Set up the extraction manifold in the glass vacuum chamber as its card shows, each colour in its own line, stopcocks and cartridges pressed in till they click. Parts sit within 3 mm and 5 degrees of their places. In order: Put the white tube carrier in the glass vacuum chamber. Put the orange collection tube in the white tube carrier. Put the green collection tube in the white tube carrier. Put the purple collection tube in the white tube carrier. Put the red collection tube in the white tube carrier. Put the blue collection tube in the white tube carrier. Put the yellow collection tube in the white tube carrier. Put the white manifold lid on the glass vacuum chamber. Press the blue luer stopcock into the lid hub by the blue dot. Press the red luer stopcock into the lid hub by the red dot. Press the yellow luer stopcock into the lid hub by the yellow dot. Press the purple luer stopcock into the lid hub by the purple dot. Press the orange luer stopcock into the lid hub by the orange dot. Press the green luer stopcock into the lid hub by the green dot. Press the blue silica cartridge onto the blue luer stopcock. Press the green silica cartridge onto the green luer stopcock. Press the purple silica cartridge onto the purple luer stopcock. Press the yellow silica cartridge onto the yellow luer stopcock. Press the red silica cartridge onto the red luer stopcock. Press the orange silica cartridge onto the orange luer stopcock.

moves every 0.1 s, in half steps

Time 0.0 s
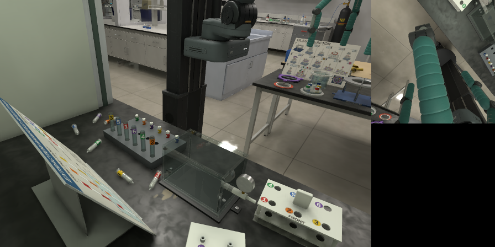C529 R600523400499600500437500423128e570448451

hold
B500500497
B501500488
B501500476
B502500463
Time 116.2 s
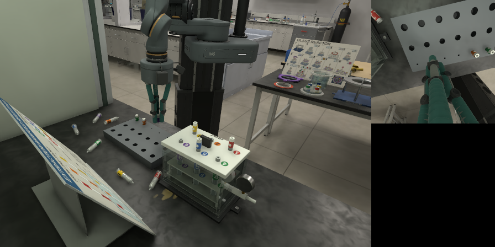C529 R481591425500600501402500519011e487461445

R539452407
R537452408498498500500
R537452408
R537454408
R537454408500498500500
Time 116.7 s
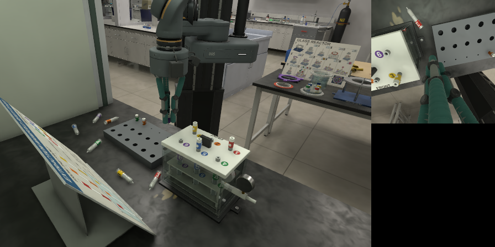C529 R493576398500600500402500518011e496459438

R537452408
R536458412
R529486433498498500500
R518514455
R507530477e503526481
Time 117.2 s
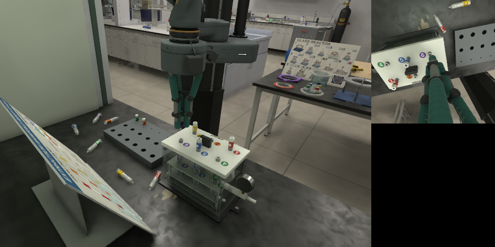C529 R501569379500600501401500517011e503464427

R501532492e498522488
R498520500e495512497
hold
hold
hold
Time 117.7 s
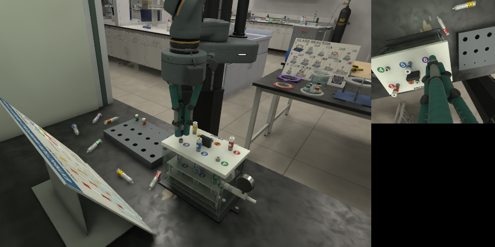C529 R501574378500600500401500517011e503466426

R500506500500496502500
R500510502500494502500
R500514502
R500516500
R500518500
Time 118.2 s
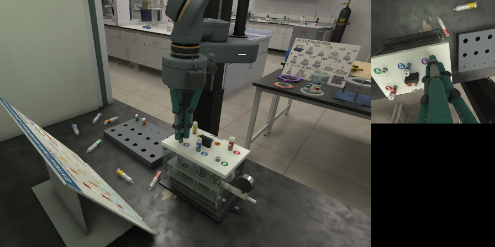C529 R501577378499600500401499514011e503468425

R500518500
R500522500
R500528500
R500530500
R500526500
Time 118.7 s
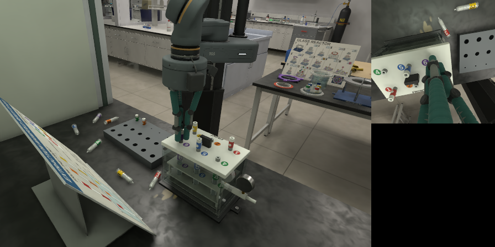C529 R501578378499600499401499514011e503468424

R500518500
R500508500
R500502500
R500498500
hold
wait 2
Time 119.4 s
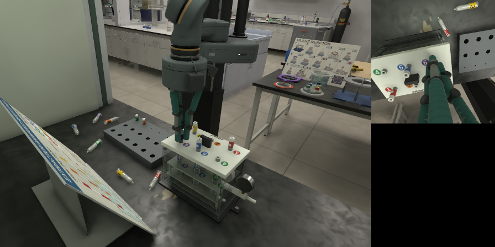C529 R501578378499600500401499514011e503468425

R500500500500498500510
R500500500500498500509
hold
hold
hold
hold
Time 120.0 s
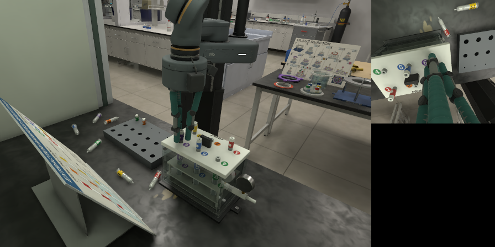C529 R501578378499600500401499513020e503468425

R500486500
R500470500500500500503
R500454500
R499450508500500498500
R483472537500502498500
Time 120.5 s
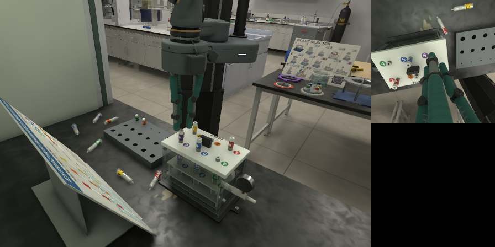C529 R501568379500600499401500513023e503463428

R466504572
R456524589502502500500
R455530591502502500500
R457532591500504500500
R457534591
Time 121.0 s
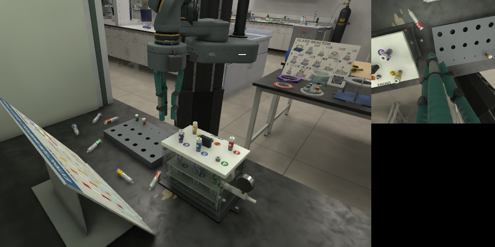C529 R490574400500600499401500516023e495457441

R455532593502502500500e462496544
R455532593502502500500
R455532593502504500500
R457534591
R457534591502502500500
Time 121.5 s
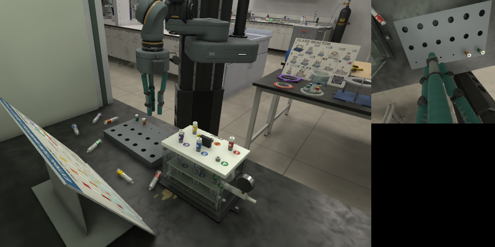C529 R478583425500600500402500518023e485456451

R457532591500502500500
R455532591500502500500
R457532591502502500500
R461538582502504500500
R467544567
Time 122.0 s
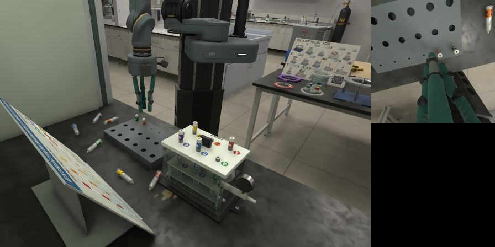C529 R466594451500600500402500521023e472461460

R481544539
R496538513
R500522500
R500506498
hold
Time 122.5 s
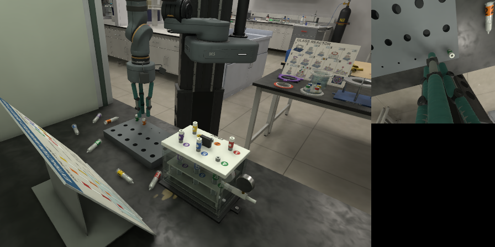C529 R464600454500600500402500521023e466467458

hold
R500512498
R500524500
R500532500
R500534500
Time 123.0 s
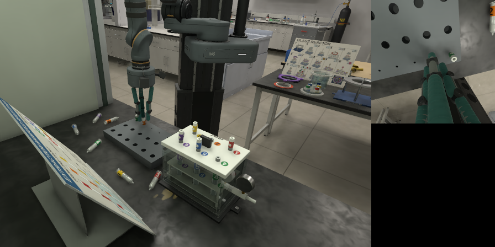C529 R464605454500600500402500521023e465471455

R502532500
R502524500
R500514500
hold
hold
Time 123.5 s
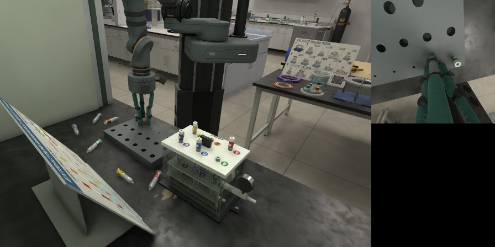C529 R464610454500600500402500521023e464477453

R500498500500500500477
hold
hold
hold
hold
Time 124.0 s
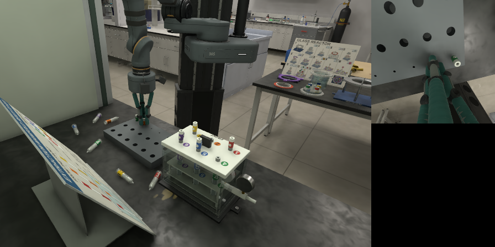C529 R464610454500600500402500521012e464477453

hold
hold
hold
hold
hold
R500486500
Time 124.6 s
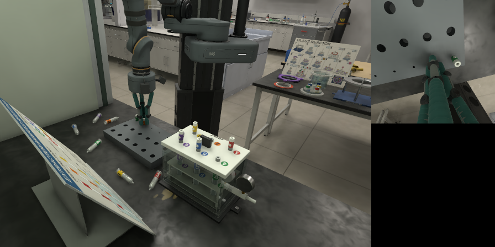C529 R464610454500600500402500521011e464477453

R500468500
R500440500
R500418500500500500500
R500404500
R502400500
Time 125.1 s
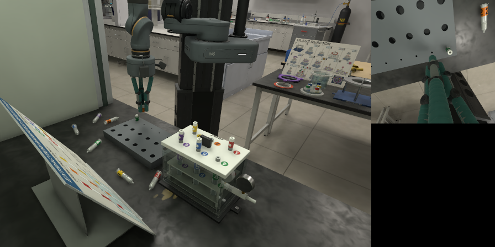C529 R464592454500600499402500521011e469460462

R507398495
R514400486
R529412465
R543428445
R554452427
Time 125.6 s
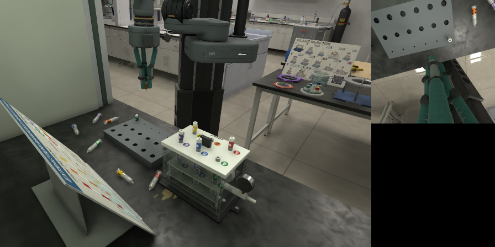C529 R468569449500600499402500521011e483444476

R561474418502498498500e534502467
R565492416
R565498416498498498500
R564502414
R566502414
